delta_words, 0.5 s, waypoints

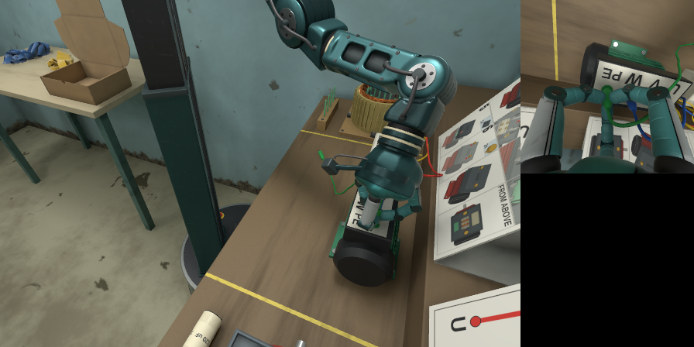R 193 424 357, 4 100 4, 65 -5 76, 8, tips 0 -12 135, 11 6 135, -10 6 136. Base. Camera 1355, -3 65 76, 100 5 0

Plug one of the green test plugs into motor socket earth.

R left 2 down 17 away 1 tipaway 0 close 8t500513491i482490485m519489484 B500500500
